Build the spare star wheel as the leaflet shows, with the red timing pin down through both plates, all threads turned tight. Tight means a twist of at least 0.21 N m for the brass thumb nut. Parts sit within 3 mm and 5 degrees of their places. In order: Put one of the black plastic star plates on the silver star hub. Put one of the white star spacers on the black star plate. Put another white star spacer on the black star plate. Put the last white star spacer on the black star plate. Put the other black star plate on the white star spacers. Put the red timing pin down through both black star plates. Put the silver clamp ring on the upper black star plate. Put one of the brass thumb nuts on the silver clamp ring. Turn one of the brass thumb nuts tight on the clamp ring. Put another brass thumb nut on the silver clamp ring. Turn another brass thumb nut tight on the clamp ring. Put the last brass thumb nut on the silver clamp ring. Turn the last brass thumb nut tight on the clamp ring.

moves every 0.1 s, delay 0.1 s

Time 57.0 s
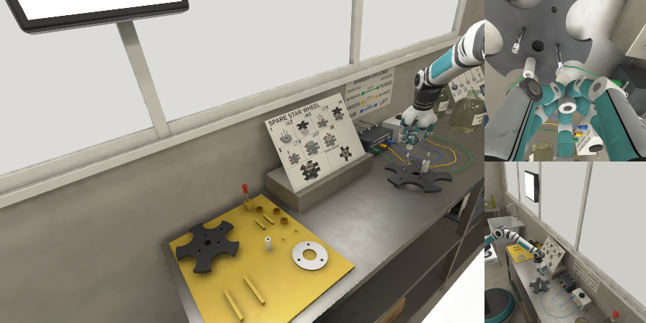C529 R650620465507597524515475596014t500486647i515495646m509513647r491512647l486496647e618520359

R500503498
R499504498
R499504499
R499504498499500499500
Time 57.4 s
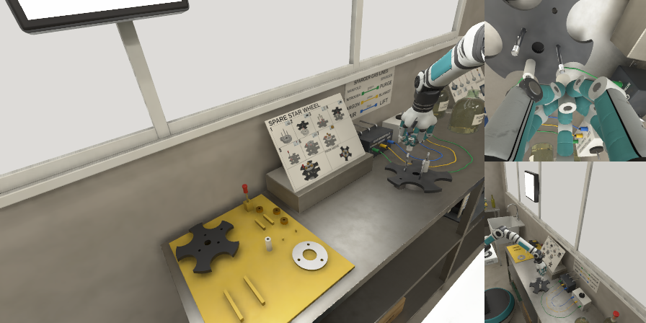C529 R649622465507597524515475596014t500486647i515495646m509513647r491512647l486496647e618521360

R499504498
R499503498
R499504498
R499504499
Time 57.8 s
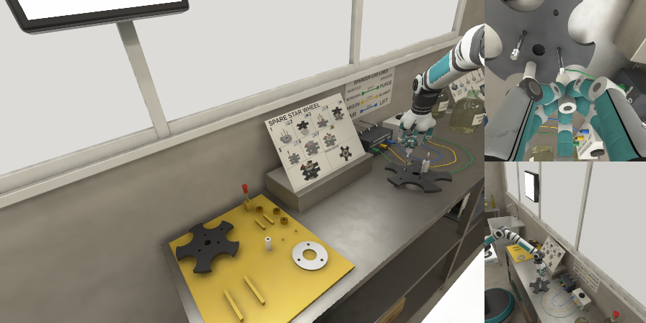C529 R649624464507597523514476596014t500486647i515495646m509513647r491512647l486496647e618522360

R499504499
R500504499
R500504498t501511494i485505491r510488492
hold
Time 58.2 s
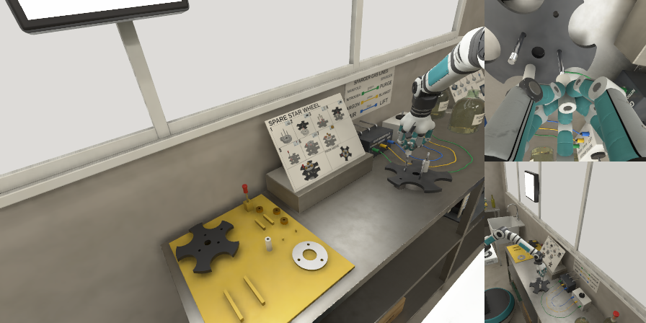C529 R649626465507597523514476596014t500486647i515495646m509513647r491512647l486496647e618522361

hold
hold
R500507499
R500515499
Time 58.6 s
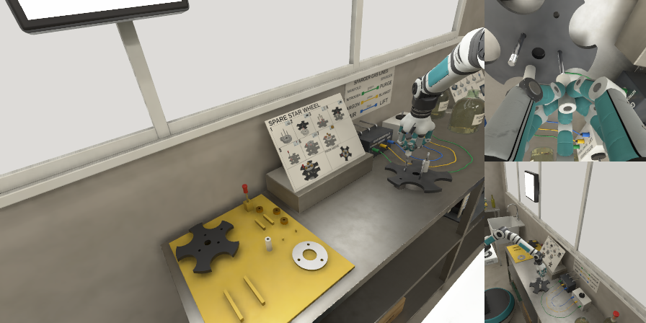C529 R649628465507597523514476596015t500486647i515496646m509514647r491513647l486496647e619523362

R499520499
R499521499
R499523498
R500522499
